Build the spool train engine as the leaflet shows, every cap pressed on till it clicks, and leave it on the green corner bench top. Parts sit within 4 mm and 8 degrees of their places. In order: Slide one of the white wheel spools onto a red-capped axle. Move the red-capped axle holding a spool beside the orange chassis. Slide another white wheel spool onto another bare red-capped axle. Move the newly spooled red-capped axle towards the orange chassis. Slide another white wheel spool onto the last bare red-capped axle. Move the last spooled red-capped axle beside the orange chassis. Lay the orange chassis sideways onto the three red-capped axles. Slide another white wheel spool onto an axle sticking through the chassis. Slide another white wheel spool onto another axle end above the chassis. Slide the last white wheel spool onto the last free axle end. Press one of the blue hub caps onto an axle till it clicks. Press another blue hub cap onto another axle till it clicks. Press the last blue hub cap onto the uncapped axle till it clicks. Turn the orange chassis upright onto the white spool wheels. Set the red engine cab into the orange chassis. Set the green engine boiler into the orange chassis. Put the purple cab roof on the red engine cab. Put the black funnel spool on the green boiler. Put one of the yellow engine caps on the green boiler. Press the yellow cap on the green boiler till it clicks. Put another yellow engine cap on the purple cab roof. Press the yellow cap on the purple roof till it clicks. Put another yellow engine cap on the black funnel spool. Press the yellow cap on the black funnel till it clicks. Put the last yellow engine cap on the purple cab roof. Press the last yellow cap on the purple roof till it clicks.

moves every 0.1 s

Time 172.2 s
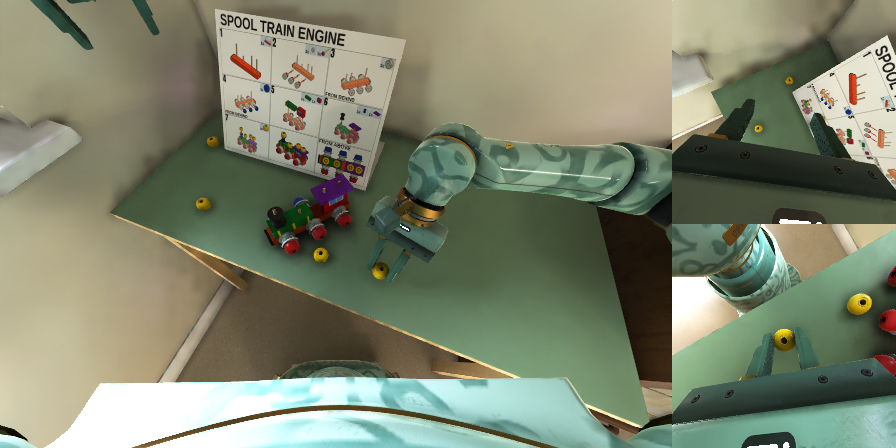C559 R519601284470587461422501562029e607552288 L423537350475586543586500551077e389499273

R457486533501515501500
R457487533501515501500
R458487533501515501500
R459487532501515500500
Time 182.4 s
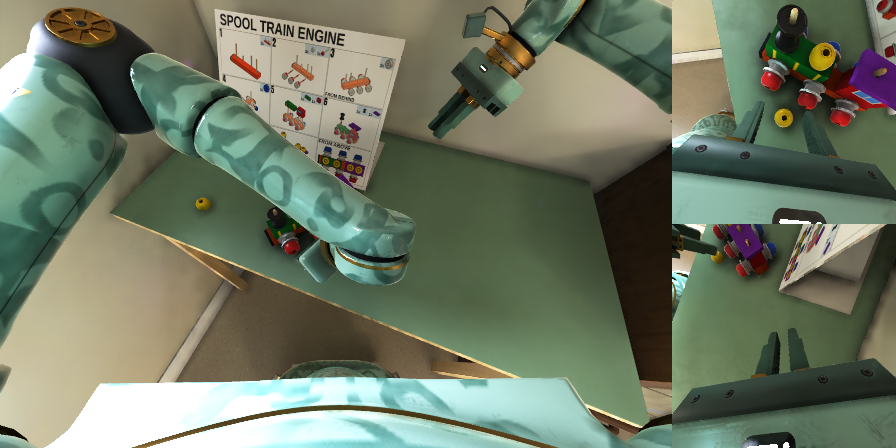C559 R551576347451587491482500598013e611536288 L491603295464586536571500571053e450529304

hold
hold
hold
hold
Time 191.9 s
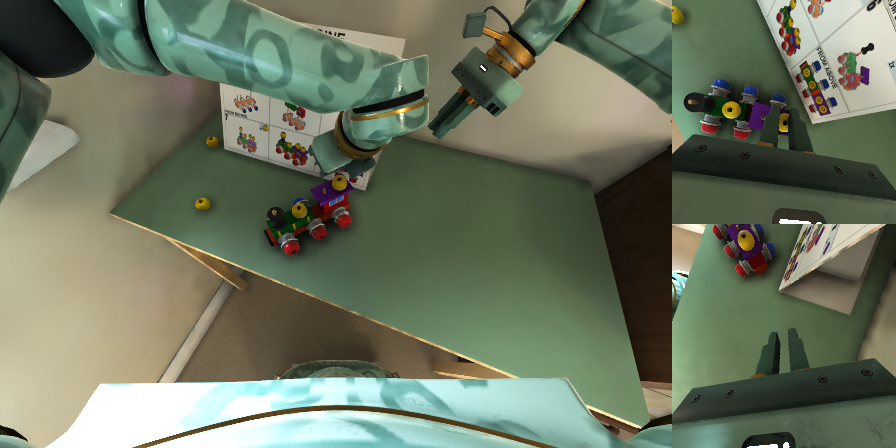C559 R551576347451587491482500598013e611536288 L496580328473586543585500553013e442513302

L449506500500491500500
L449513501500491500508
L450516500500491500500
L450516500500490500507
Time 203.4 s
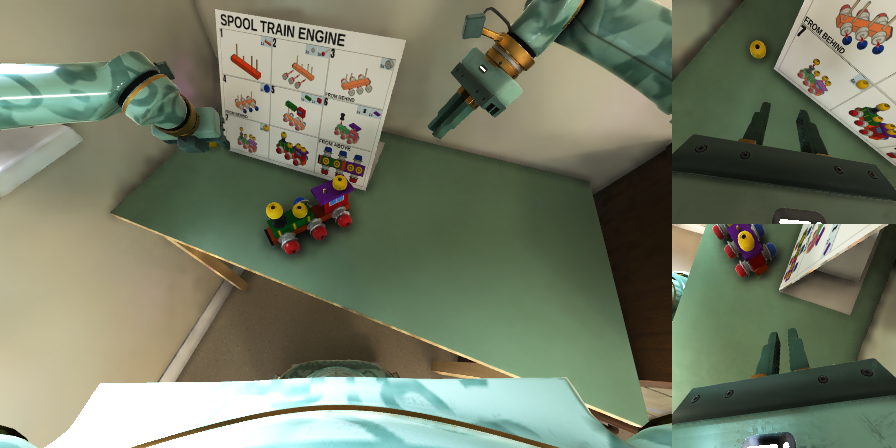C559 R551576347451587491482500598013e611536288 L429593359499587550600501502042e384525280

L469514536500524500500
L469514536500525500504
L470512535501524499500
L473511531501521499500
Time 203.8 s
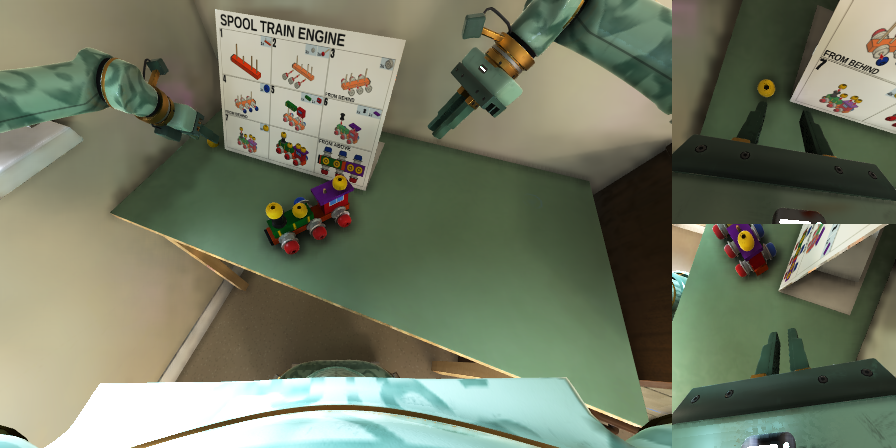C559 R551576347451587491482500598013e611536288 L416599374516587547594500467046e384532281

L479509524501517500500
L486507517501512500500
L493503509501506500500
hold
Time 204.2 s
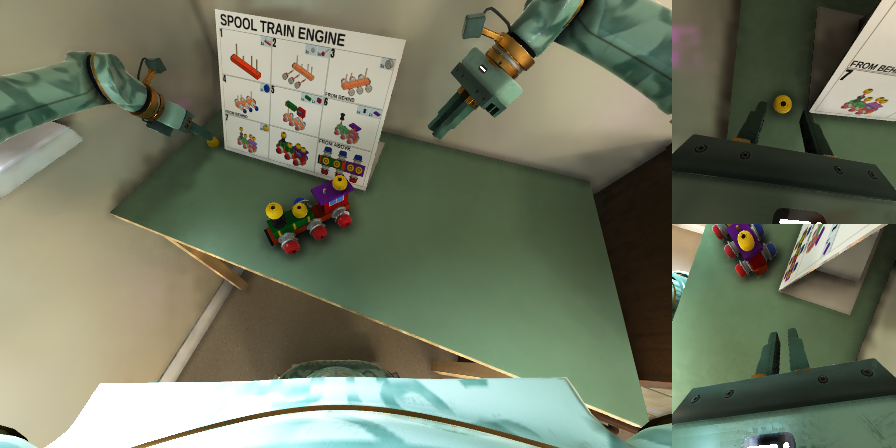C559 R551576347451587491482500598013e611536288 L410602380523586545588501453046e389537286

hold
hold
L503510505
L506520510
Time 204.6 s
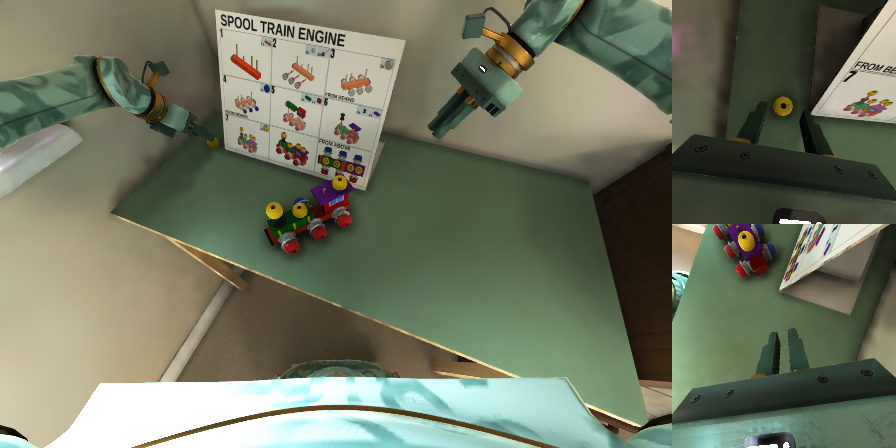C559 R551576347451587491482500598013e611536288 L411605382523586545588501453046e390539287

L506520510
L504515507
L502509504
L501505502500500500500
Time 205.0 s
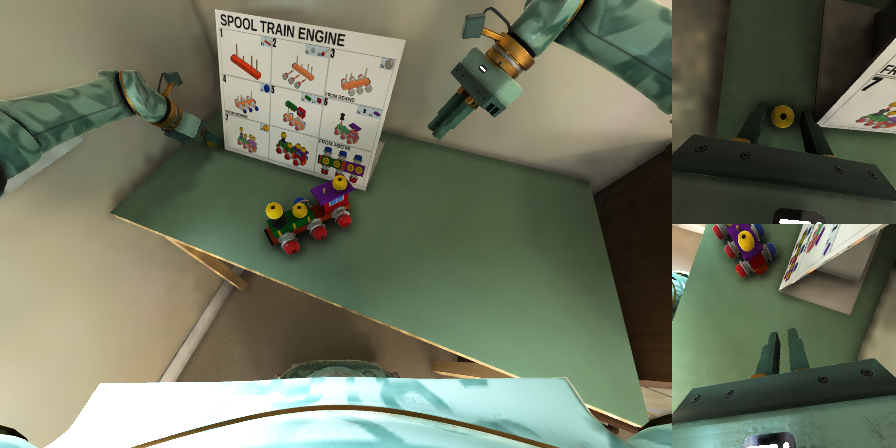C559 R551576347451587491482500598013e611536288 L413611385523586545588501453046e395544291

hold
hold
L500499499500500500460
L500499499500500500460
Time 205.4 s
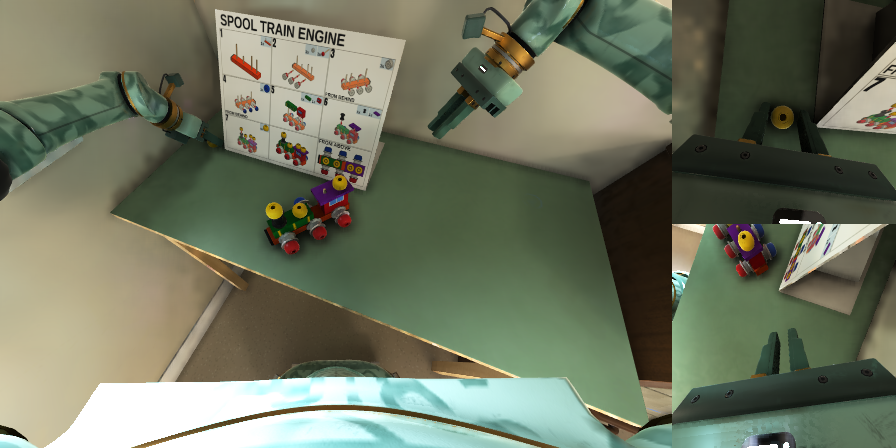C559 R551576347451587491482500598013e611536288 L413612385523587545588501453030e396544291

L500499499500500500461
hold
hold
L500499500
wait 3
L496485492
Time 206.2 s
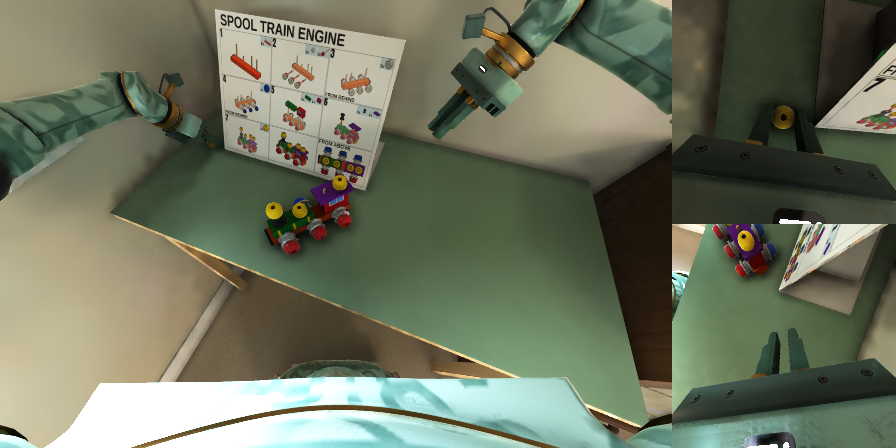C559 R551576347451587491482500598013e611536288 L413612385523587545588501453029e396544291

L493471485
L499467476500502500500
L510473470500505500500
L524481468500507500500
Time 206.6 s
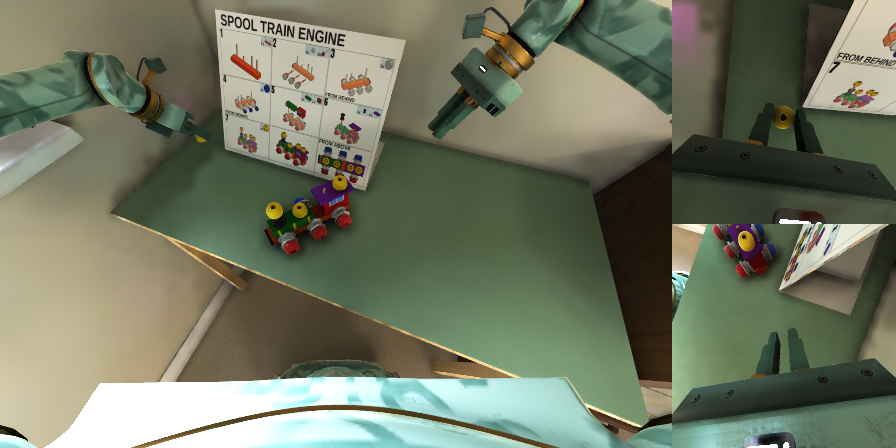C559 R551576347451587491482500598013e611536288 L413600376524586545587501450029e385535283

L536487468499508500500e488485487
L542491469499508500500
L543493469500509500500
L543494469500509500500
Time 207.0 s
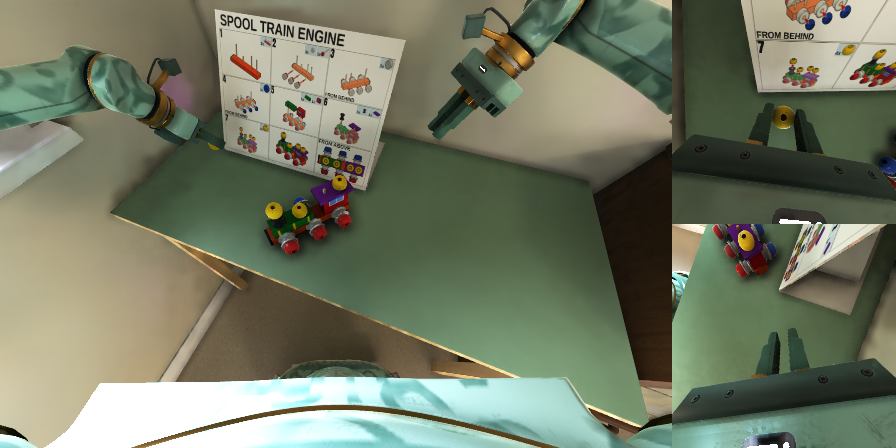C559 R551576347451587491482500598013e611536288 L430595362529586541580502440029e380530278

L544493469499508499500
L544492469499508500500
L543492469500509500500
L543493469500509500500e506492506
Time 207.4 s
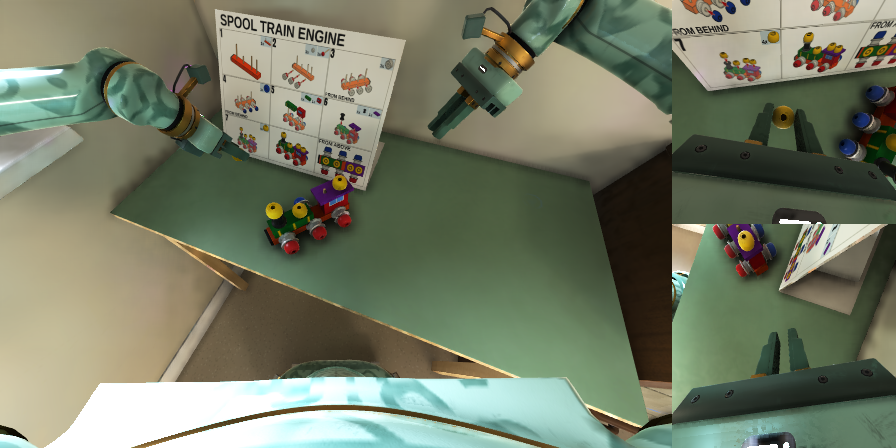C559 R551576347451587491482500598013e611536288 L449592349534586537572501431029e381528278

L543493470499508500500e509491509
L543492470500508500500e512492511
L543493469500509499500
L543493469500509499500
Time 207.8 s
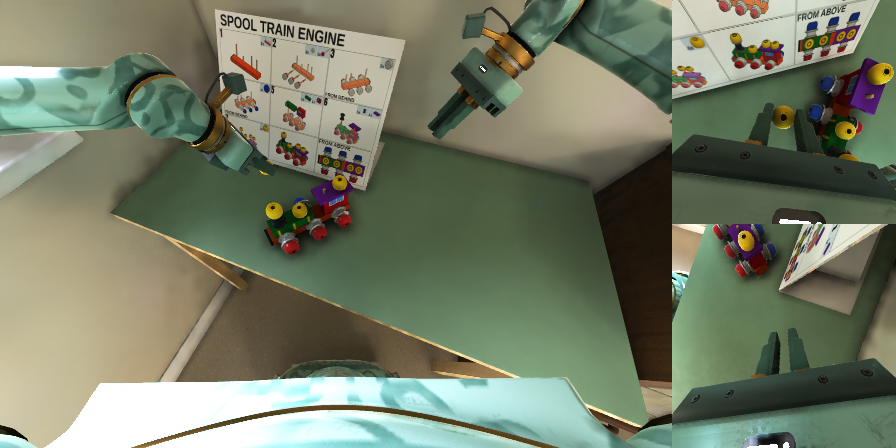C559 R551576347451587491482500598013e611536288 L468589336538586532563501422029e386524282

L542493470500508500500
L540493471500508500500
L537493473499507500500
L529495479499505500500e519493513
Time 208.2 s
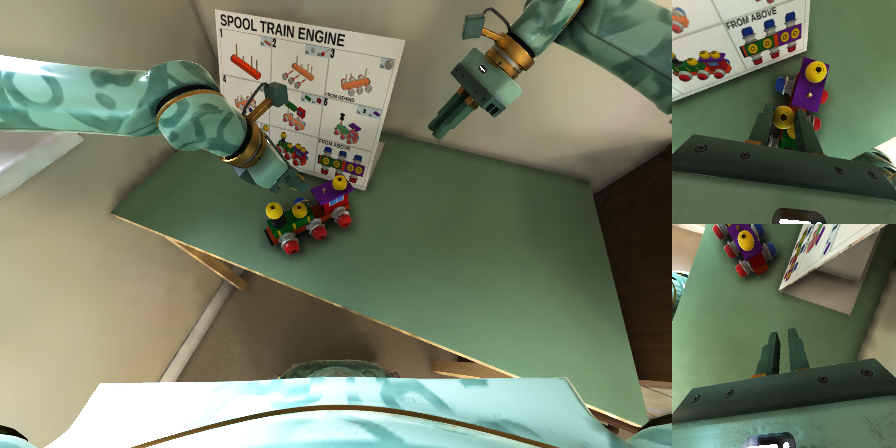C559 R551576347451587491482500598013e611536288 L485586323542587527553501416029e394522289

L520497485500504500500e512493508
L510498492
hold
hold
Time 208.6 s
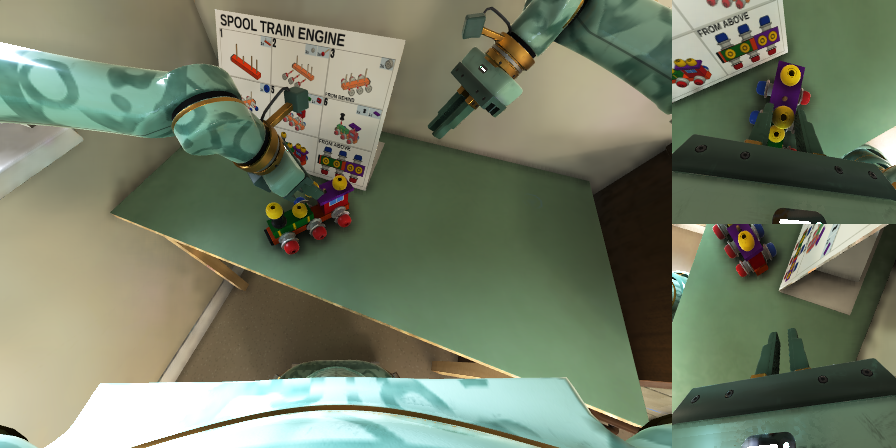C559 R551576347451587491482500598013e611536288 L491585319543587526550501414029e398520291

hold
hold
L509500504
L517501509
L516504509
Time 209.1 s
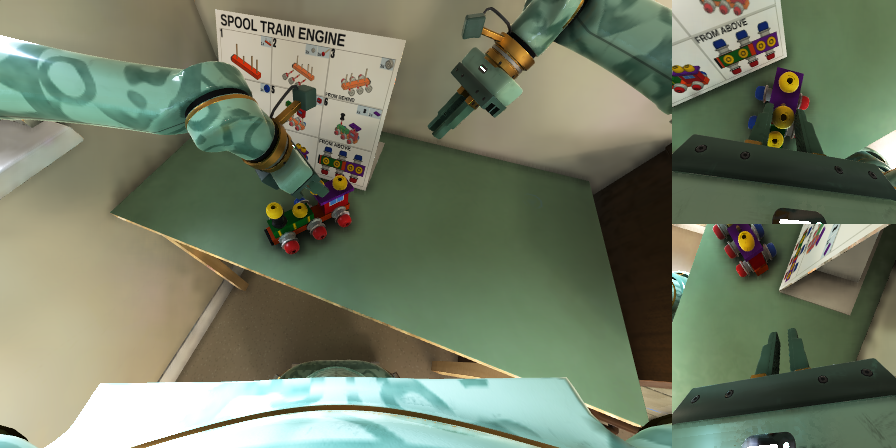C559 R551576347451587491482500598013e611536288 L494586321542587526550501414029e402521294

L510506505
L504505502
L501504500
L500504499
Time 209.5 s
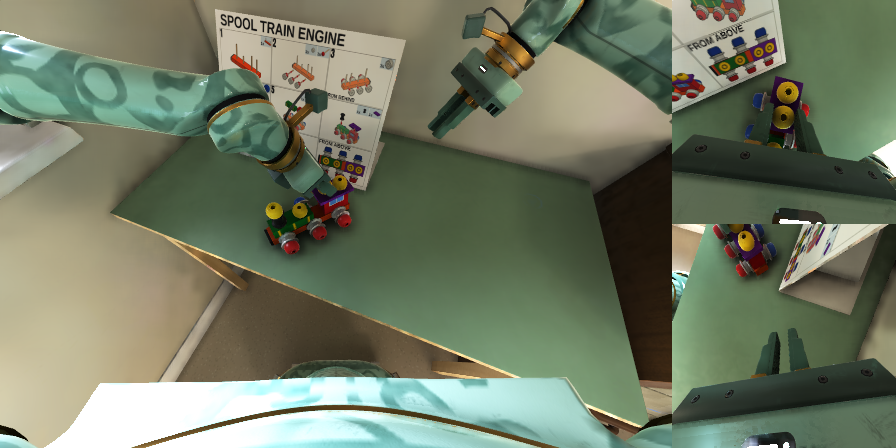C559 R551576347451587491482500598013e611536288 L497588322543587526551501414029e404522295

L499504499
hold
hold
hold
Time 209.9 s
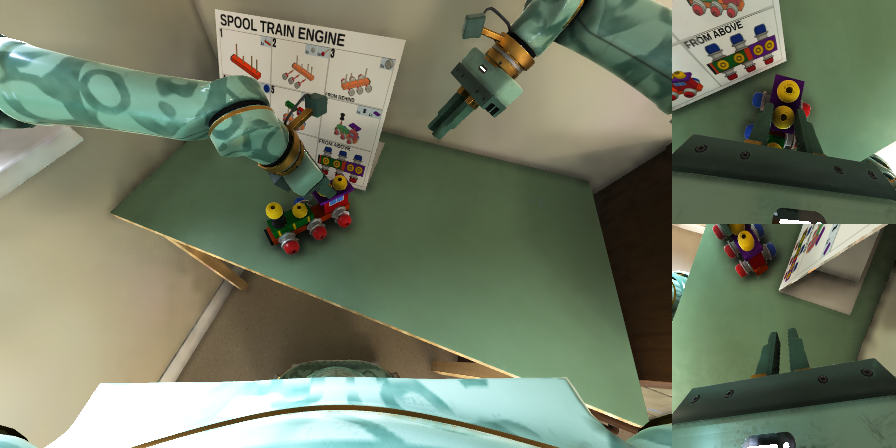C559 R551576347451587491482500598013e611536288 L497590322543587526550501414029e404523296

L500501500
L500502500500500500513
hold
L500500499
hold
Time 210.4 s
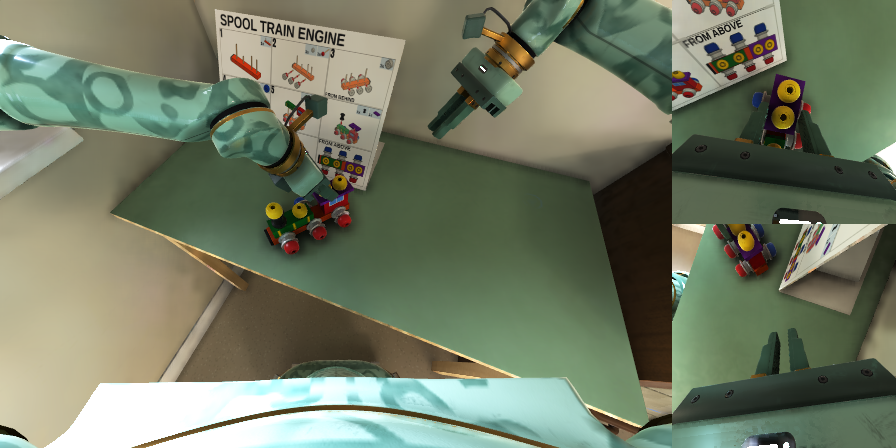C559 R551576347451587491482500598013e611536288 L497590322543587526550501414042e404524296

hold
hold
L500493499
L501487499
L501486499
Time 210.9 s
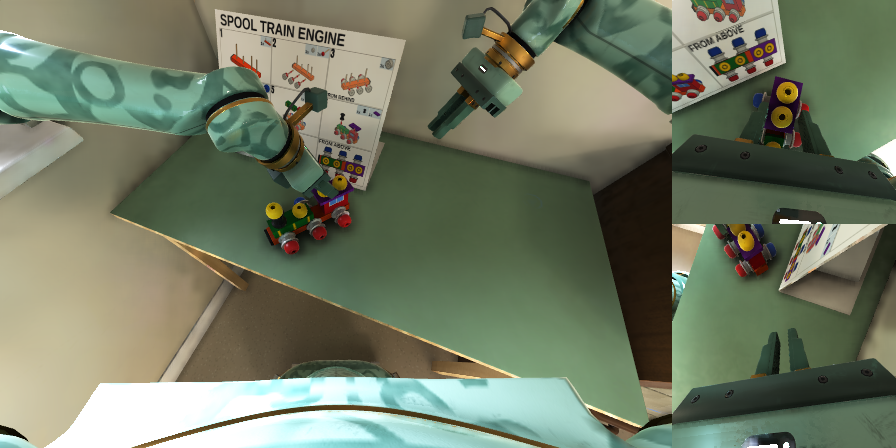C559 R551576347451587491482500598013e611536288 L497587322543587526551501414042e404522295

L501489499
L500494500
hold
hold
L500500499500500500471
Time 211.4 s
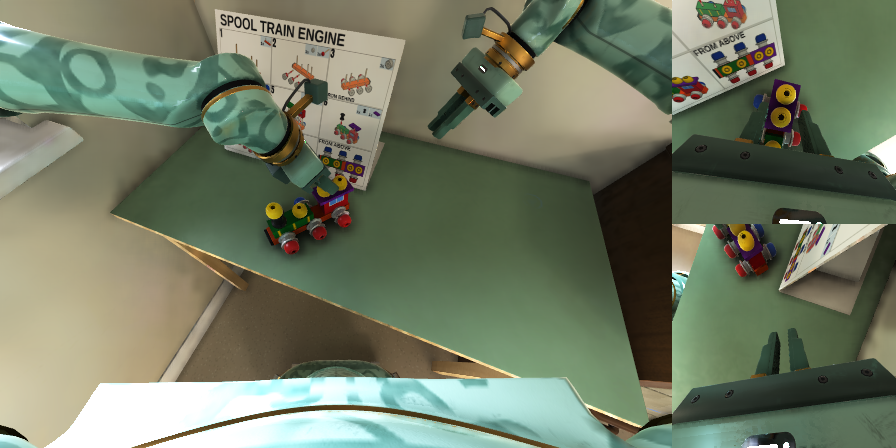C559 R551576347451587491482500598013e611536288 L497585322543587526550501414042e404521295

hold
hold
hold
hold
L500501500
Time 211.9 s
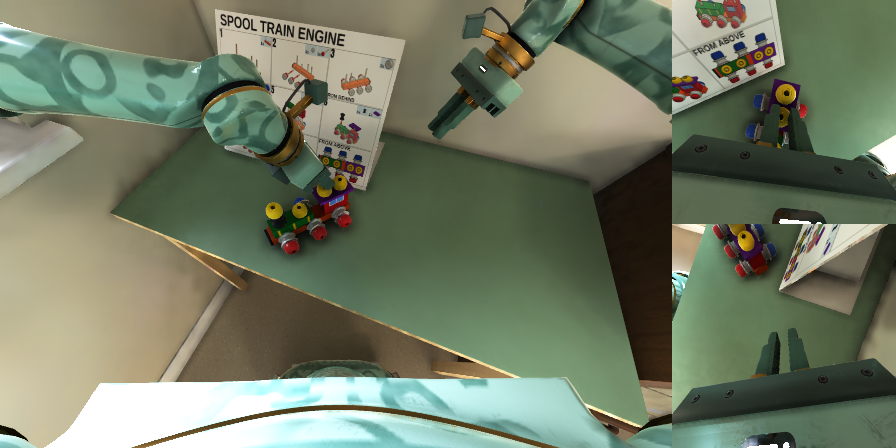C559 R551576347451587491482500598013e611536288 L497585322543587526550501414013e404521295

L500504500
L500505500
L500505499
hold
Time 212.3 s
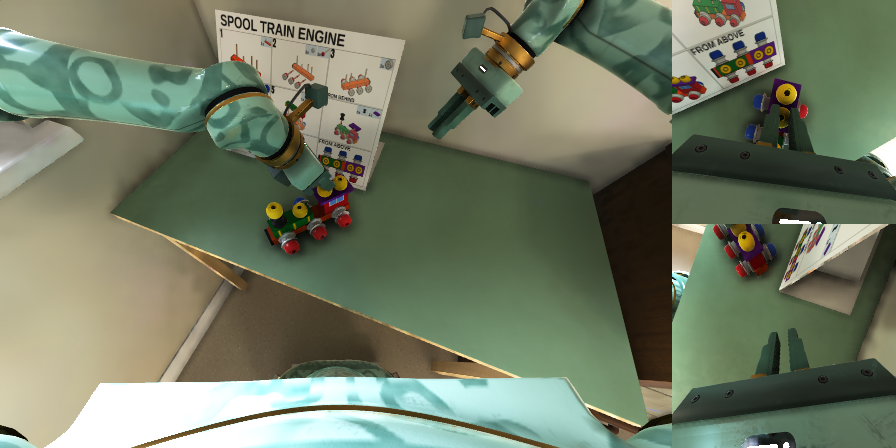C559 R551576347451587491482500598013e611536288 L497586323543586526550501414013e404522296

L499504499500500500500
hold
hold
hold
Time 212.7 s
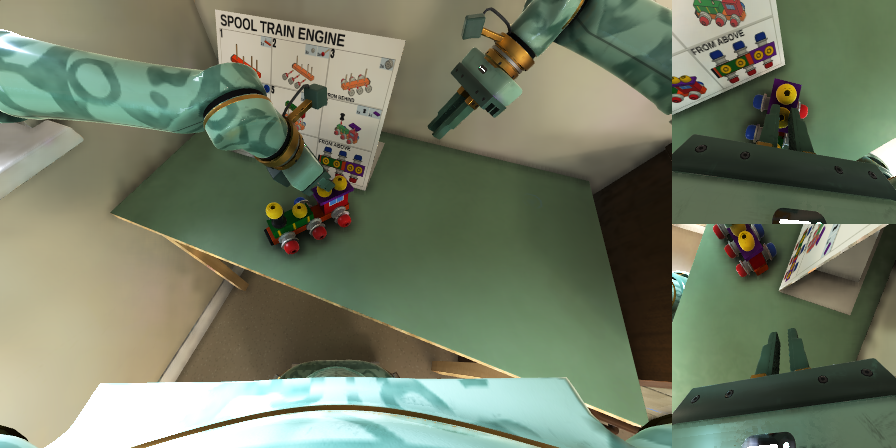C559 R551576347451587491482500598013e611536288 L497586323543586526550501414013e404522295

L500506500
L500508500
hold
hold
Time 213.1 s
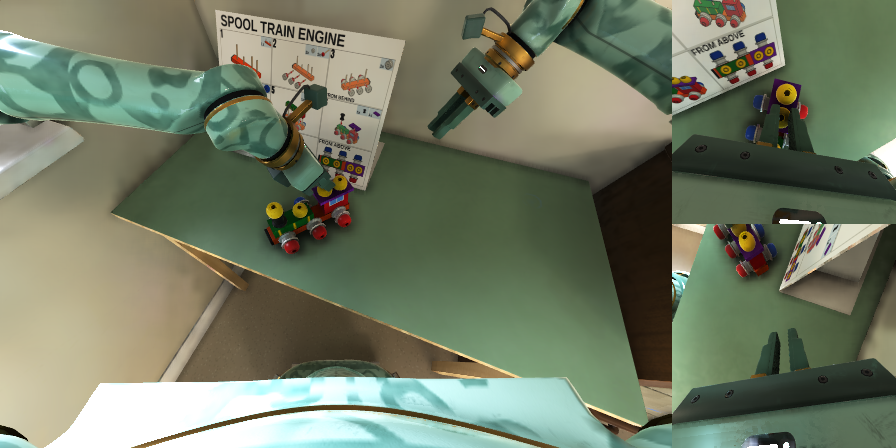C559 R551576347451587491482500598013e611536288 L497586323544586527550501414013e404522296

hold
hold
L499509499
L499511499
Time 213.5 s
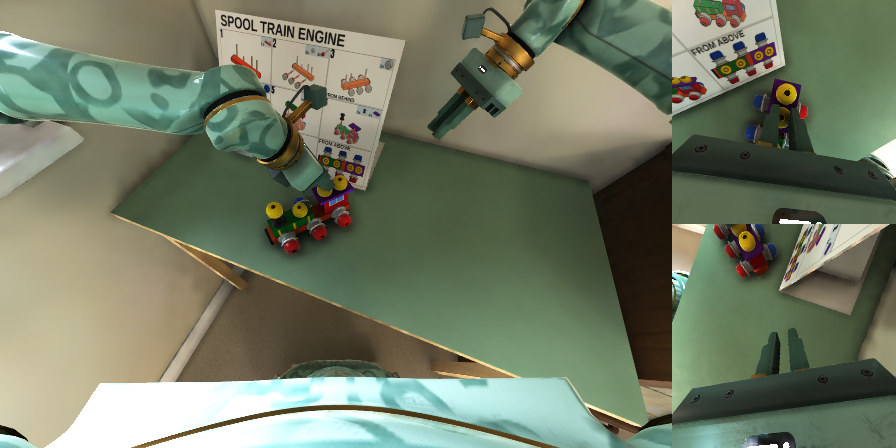C559 R551576347451587491482500598013e611536288 L497587323544586527550502414013e404522296

hold
hold
hold
hold
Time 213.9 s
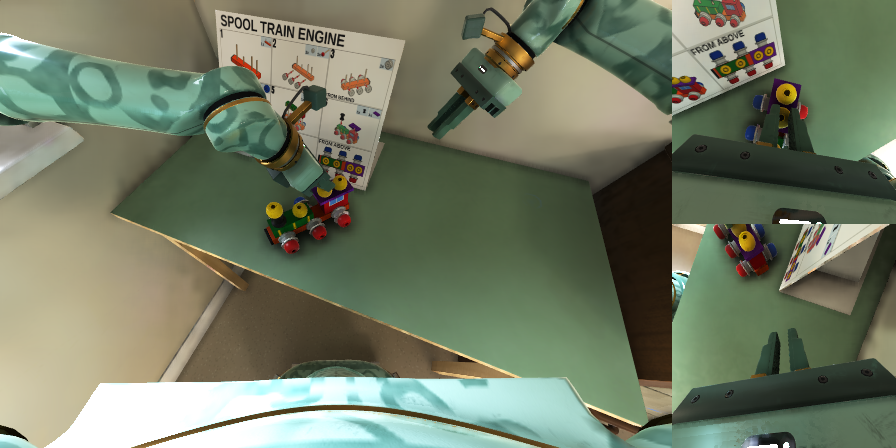C559 R551576347451587491482500598013e611536288 L497587323544586527550501414013e404523296

hold
hold
hold
hold
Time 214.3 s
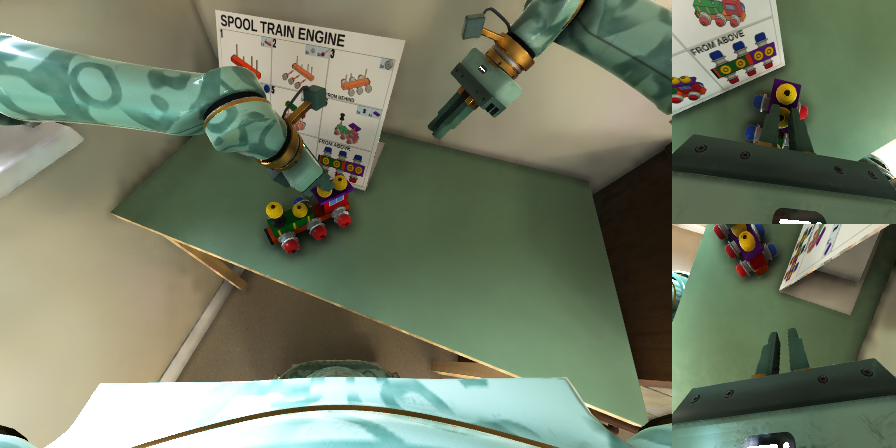C559 R551576347451587491482500598013e611536288 L497587323544586527550501414013e404523296

hold
hold
hold
hold
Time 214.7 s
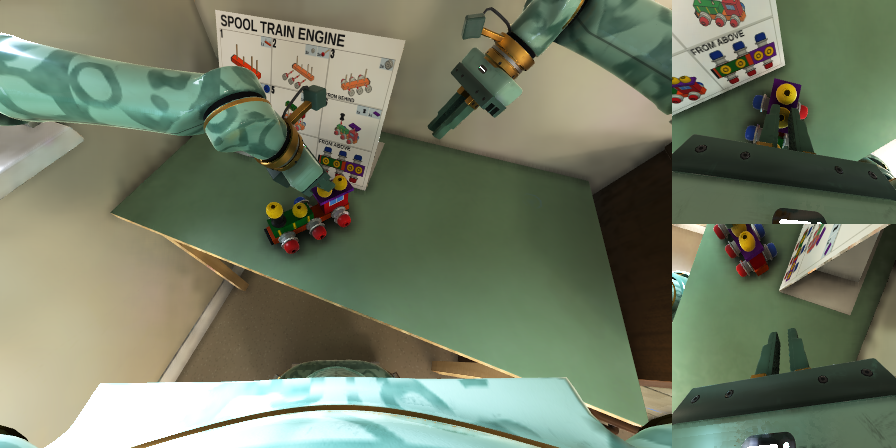C559 R551576347451587491482500598013e611536288 L497587323544586527550501414013e404523296

hold
hold
hold
hold
hold
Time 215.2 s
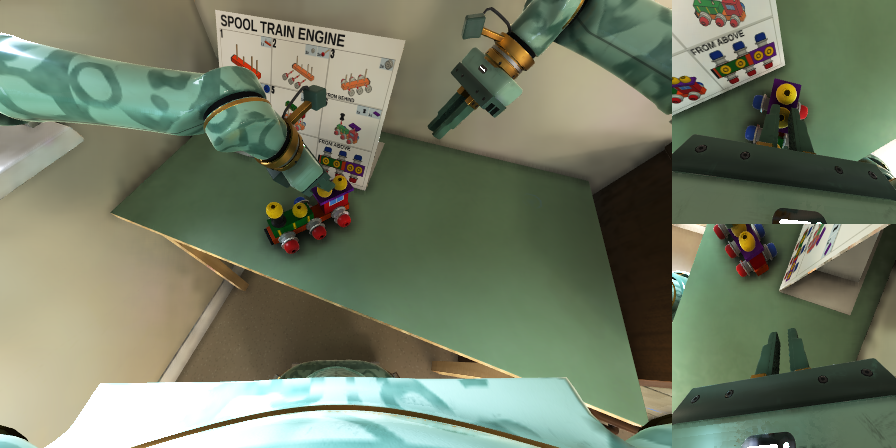C559 R551576347451587491482500598013e611536288 L497587323544586527550501414013e404523296

hold
hold
hold
hold
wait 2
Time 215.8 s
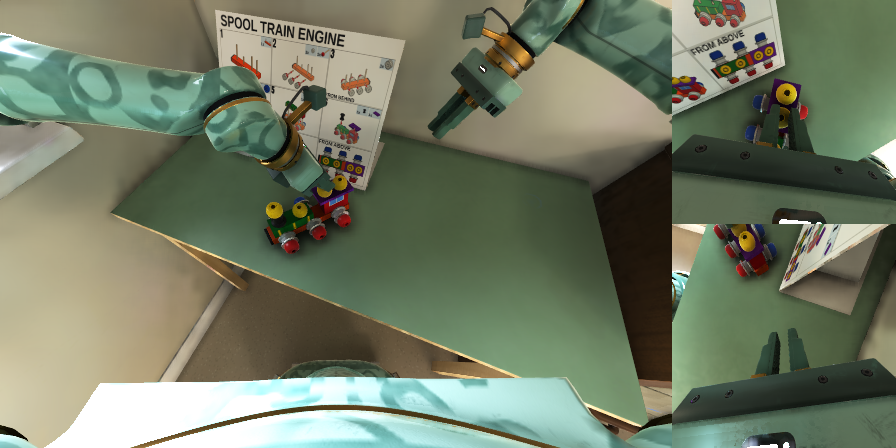C559 R551576347451587491482500598013e611536288 L497587323544586527550501414013e404523295

hold
hold
hold
hold
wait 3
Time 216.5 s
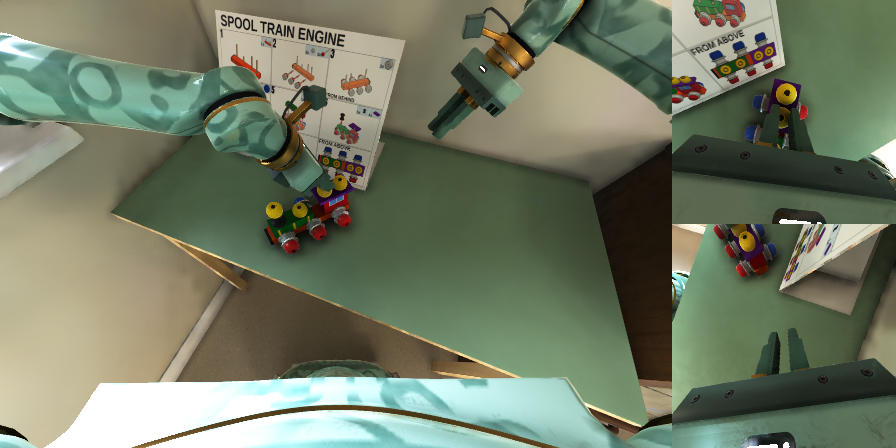C559 R551576347451587491482500598013e611536288 L497587323544586527550501414013e404523295

hold
hold
hold
hold
hold
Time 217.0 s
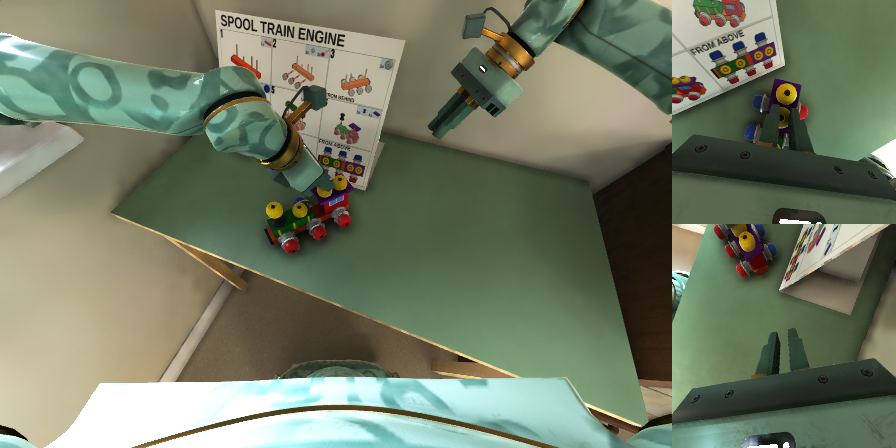C559 R551576347451587491482500598013e611536288 L497587323544586527550501414013e404523296

hold
hold
hold
hold
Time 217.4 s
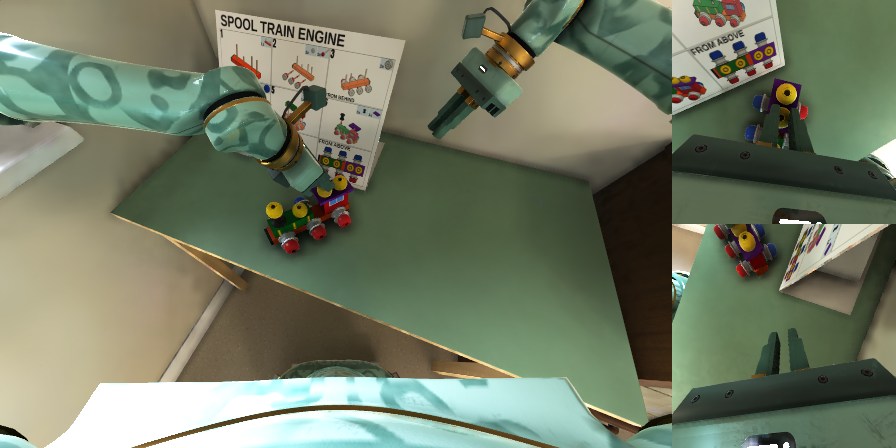C559 R551576347451587491482500598013e611536288 L497587323544586527550501414013e404523296

hold
hold
hold
hold
hold
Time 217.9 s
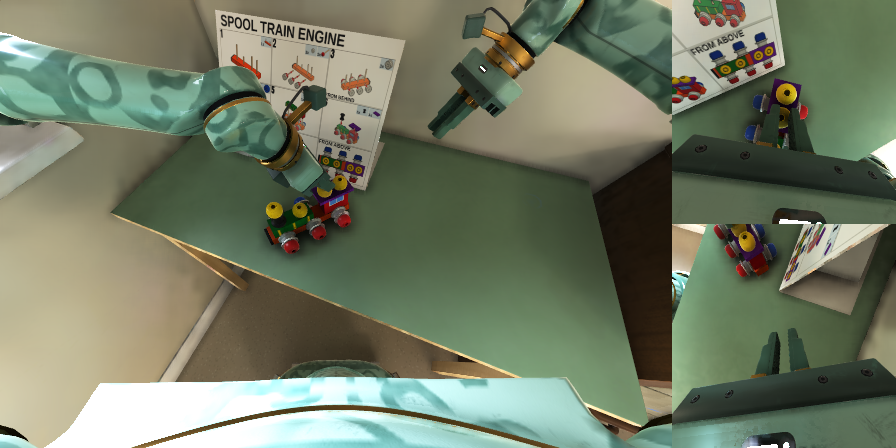C559 R551576347451587491482500598013e611536288 L497587323544586527550501414013e404523296

L500495499
L500478499
L501460500e500475494
L500452498e498471491
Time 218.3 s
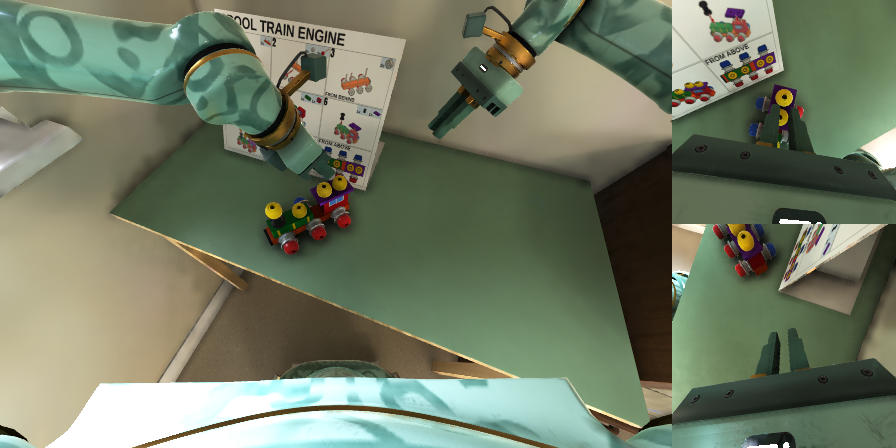C559 R551576347451587491482500598013e611536288 L497575322543586526551501414013e404517294

L500453498e498475491
L500458499e499479492
L500468499
L500478499
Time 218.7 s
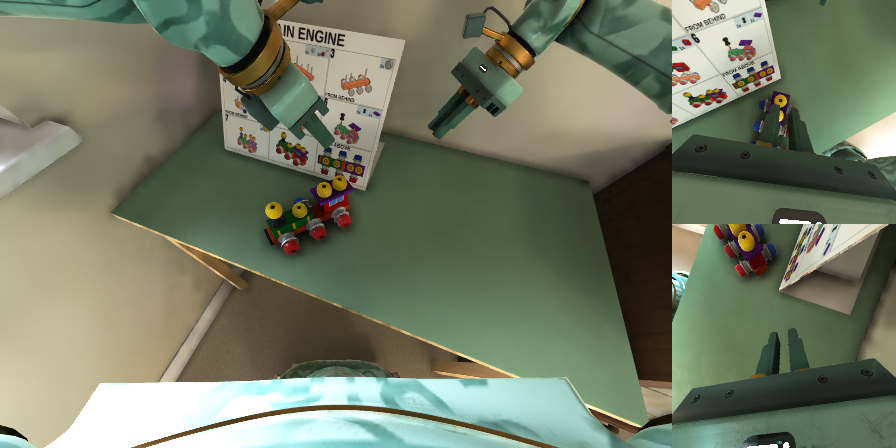C559 R551576347451587491482500598013e611536288 L497559322543587526551501414013e403507290

L500489500
hold
hold
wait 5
R500500499500501500540 L500500499500500500540
